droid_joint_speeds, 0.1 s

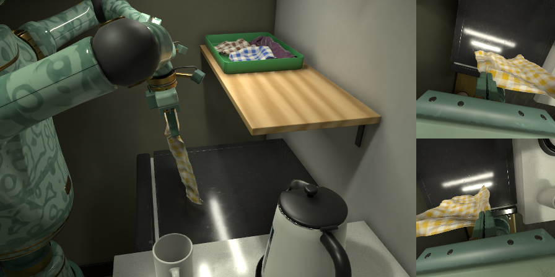R joints 117 11 -107 101 -104 87 62, 424 5 275, 15 1 -99, -1 -100 -1, 2. L joints 115 49 -106 121 123 -96 -81, 422 201 276, 16 0 -99, 0 -100 0, 2. Torso joints 405. Base. Camera 348 -768 679, 18 86 -48, 98 -21 -1

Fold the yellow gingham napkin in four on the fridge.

[0.09, 0.01, 0.12, -0.12, 0.29, 0.24, -0.27, 1.00, 0.22, -0.06, 0.00, -0.11, 0.55, -0.25, 0.00, 0.99, 0.000, 0.000, 0.000, 0.00]
